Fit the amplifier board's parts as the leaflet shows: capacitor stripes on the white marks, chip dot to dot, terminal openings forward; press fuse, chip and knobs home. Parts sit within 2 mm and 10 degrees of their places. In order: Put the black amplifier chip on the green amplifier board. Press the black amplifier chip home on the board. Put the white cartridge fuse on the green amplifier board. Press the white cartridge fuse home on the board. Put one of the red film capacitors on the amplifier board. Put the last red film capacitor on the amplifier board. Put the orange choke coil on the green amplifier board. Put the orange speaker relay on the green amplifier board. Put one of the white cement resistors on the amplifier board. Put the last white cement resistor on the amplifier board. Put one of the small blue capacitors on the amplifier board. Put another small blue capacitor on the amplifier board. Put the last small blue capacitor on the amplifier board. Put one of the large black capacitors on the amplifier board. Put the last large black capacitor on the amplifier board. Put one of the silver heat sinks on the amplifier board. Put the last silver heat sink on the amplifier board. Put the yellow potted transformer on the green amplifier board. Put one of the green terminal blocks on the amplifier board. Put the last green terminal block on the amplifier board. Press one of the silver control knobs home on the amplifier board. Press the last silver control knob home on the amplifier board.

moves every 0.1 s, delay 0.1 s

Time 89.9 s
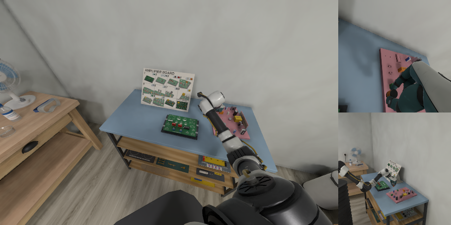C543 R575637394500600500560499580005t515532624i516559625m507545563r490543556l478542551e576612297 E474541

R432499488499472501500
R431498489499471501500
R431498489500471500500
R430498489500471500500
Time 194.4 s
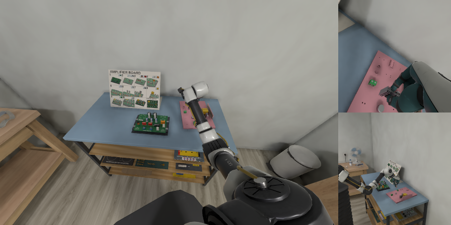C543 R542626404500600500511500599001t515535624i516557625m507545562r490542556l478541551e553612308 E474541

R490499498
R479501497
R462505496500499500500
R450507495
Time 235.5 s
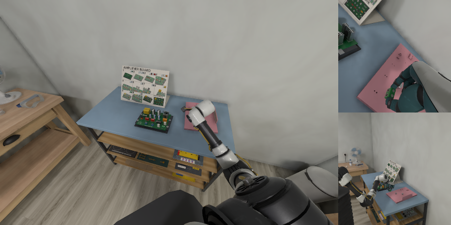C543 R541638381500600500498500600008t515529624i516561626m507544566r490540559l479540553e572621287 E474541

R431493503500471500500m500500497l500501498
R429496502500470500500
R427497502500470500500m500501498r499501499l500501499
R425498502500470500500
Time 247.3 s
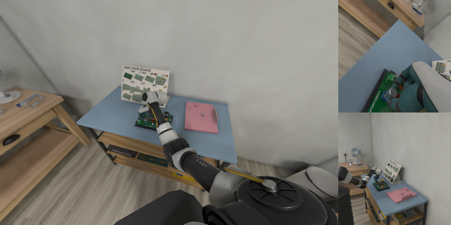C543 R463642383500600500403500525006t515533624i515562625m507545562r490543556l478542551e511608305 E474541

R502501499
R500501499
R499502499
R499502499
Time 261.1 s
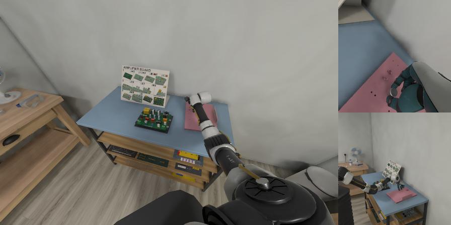C543 R551646415500600500496500600005t515533624i516562625m506544570r490540562l479539556e554608311 E474541

R454475478500481500500m500500497r500500497l500500498
R444483473500478500500
R439490471500477500500m500500497r500501498l500501498
R436495470500476501500
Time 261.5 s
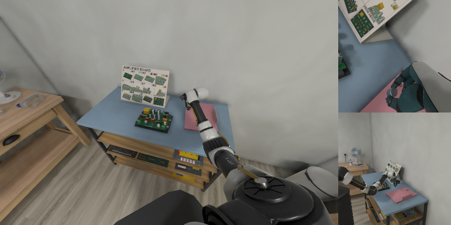C543 R535636407500600500473500596005t515533624i516562625m506544566r491540558l479540553e552611308 E474541

R434497469499475501500
R434498469499475500500m500501498r499501499l500501499
R434498469500475500500
R435499470500476500500
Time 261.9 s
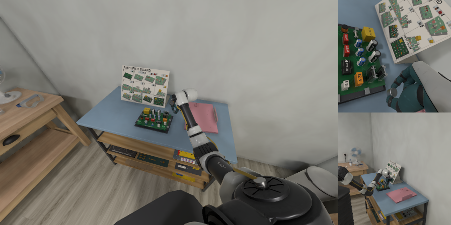C543 R510635396500600500443500582005t515533624i516562625m507545564r490541557l479541552e541616305 E474541

R438500470500477501500r500502499l500501499
R444503473499479501500
R450507476499481500500
R460510481500485500500
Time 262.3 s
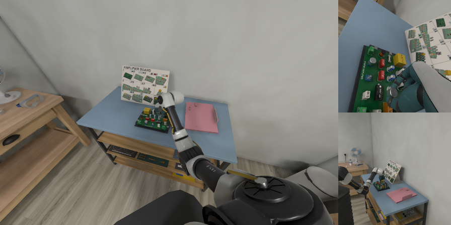C543 R486636385500600500421500561006t515533624i516562625m507545562r490543556l478542551e525617301 E474541

R475512487
R488511493500497500500
R495507496
R497502498
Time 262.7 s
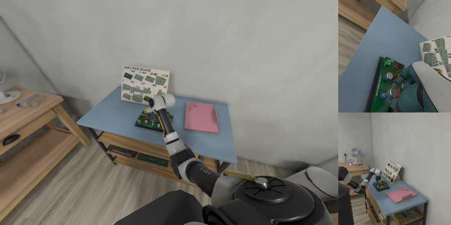C543 R475641380500600500413500549006t515533624i516562625m507545562r490543556l478542551e518617298 E474541

R499500498500500501500
hold
R500498499
hold
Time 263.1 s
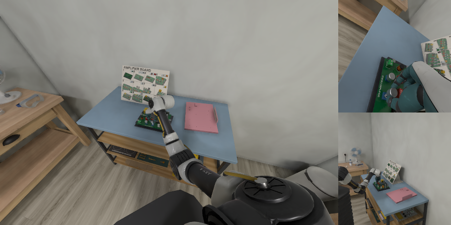C543 R474642379500600500413500549006t515533624i516562625m507545562r490543556l478542551e518618297 E474541

hold
R500499498501500499500
R501500498502500499500
R501502498
R500502499
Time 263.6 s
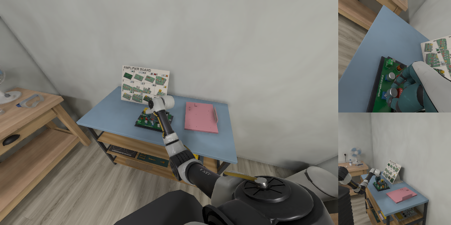C543 R475642379500600501413500549006t515533624i516562625m507545562r490543556l478542551e518618297 E474541

R500502499
R499501499
R500502498
R500503498
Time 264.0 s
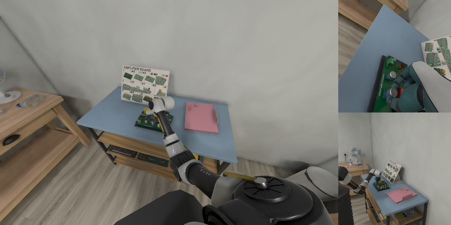C543 R475644379500600501413500549006t515533624i516562625m507545562r490543556l478542551e518618296 E474541

hold
hold
R499498499
hold
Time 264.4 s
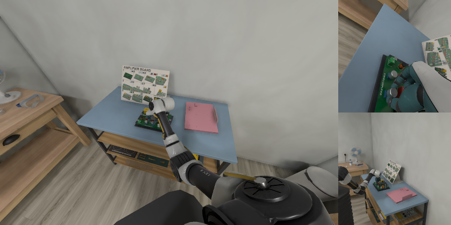C543 R475645379500600501413500549006t515533624i516562625m507545562r490543556l478542551e518619296 E474541

hold
R500499499t503518494i502482494m500499502r500500501l501499501
Rt505530487i505471487
R500501499t505535483i507466483m500500501
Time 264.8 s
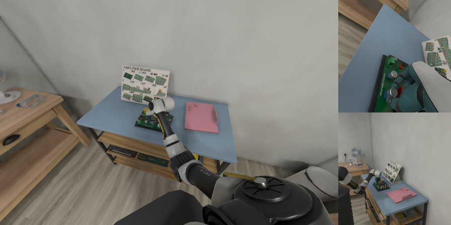C543 R475645379500600501413500549005t516534624i515562625m507545563r490543556l478541551e518619296 E474541

R499501499
R499503499i507466482m500501499r500500499l500501500
R499504498t503534483
R499506498
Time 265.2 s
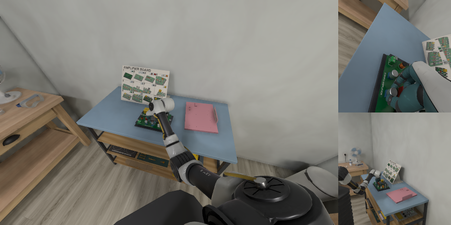C543 R475646379500600501413500549004t517535624i515561625m507545563r490543556l478542551e518619296 E474541

R499508498
R499511498
R500514498
R500514498
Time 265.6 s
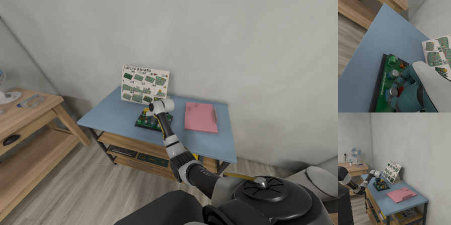C543 R474647380500600503413499549004t517534624i516561625m507545563r490543556l478542551e518619297 E474541

hold
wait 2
R499505498
R499499498
R499496498
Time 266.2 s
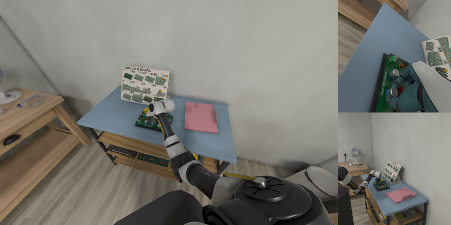C543 R474647380500600503413498549004t517534624i516561624m507545563r490543556l478542551e518619297 E474541

R499493498
hold
hold
hold
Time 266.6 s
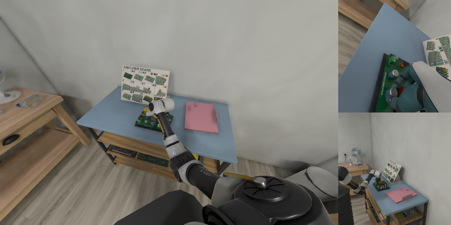C543 R475647379500600501413500549004t517534624i516561624m507545563r490543556l478542551e518619295 E474541

R499496498t501519493i503482493
R500498498t500499500i500499500
Rt500498500i500502500
R500497499t500496500i500504500
R500490499t500488500i500510500m500500502r500499502l500499501
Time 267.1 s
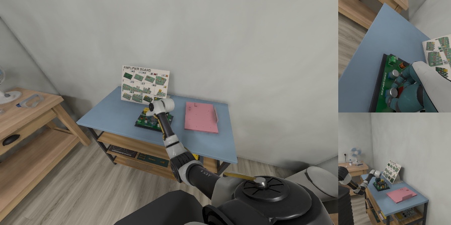C543 R475647379500600502413499549008t516532624i515563625m507545563r490543556l478542551e518619295 E474541

R500482501t499483500i500517500m500498506r500498504l501498505
R502471508500499500500t499488500i500511500m500500506r500499503l500499503
R505465516500497500500t499495500i500504500m500500506r500499506l501498503
R509461526499496500500m500500505l501498503
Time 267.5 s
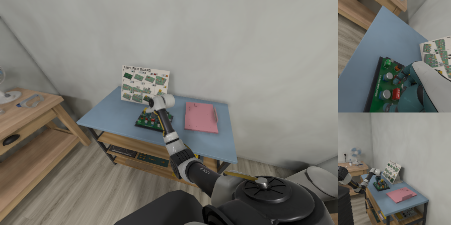C543 R475639381500600502412499548030t516517624i515578625m507544569r490541560l478540555e518617298 E474541

R511461532499496500500m500499504r500499505
R511463536499496500500m500499503l500500502
R511467535500496500500l500500501
R509473529l500500501
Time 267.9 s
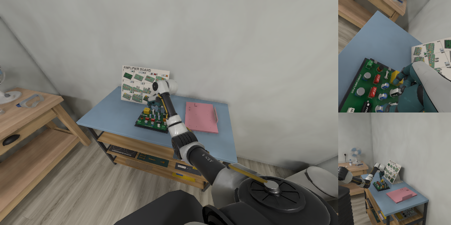C543 R479625394500600500410500543029t515517624i515577625m507544574r490540565l479539558e519605311 E474541

R506482519500499500500l500500501
R502491508
R501495502
hold
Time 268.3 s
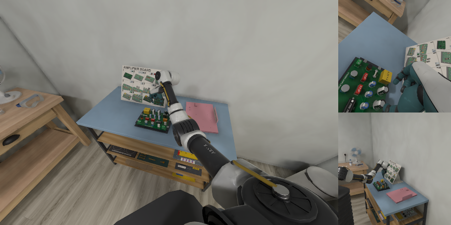C543 R481619401500600500409500541029t515517624i515577625m507543574r490540566l479539559e520593319 E474541

hold
hold
hold
hold
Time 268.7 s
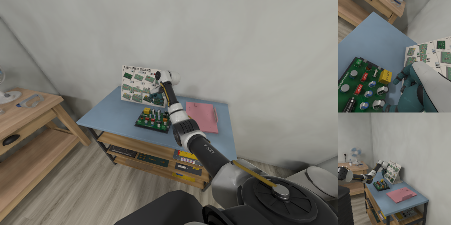C543 R481619401500600500409500541029t515517624i515577625m507543574r490540566l479539559e520593319 E474541

hold
hold
hold
hold
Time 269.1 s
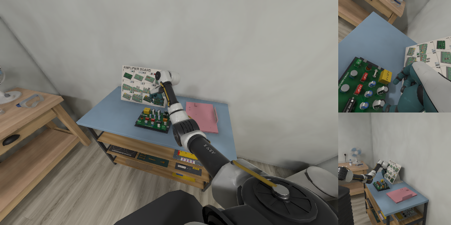C543 R481619401500600500409500541029t515517624i515577625m507543574r490540566l479539559e520593319 E474541

done
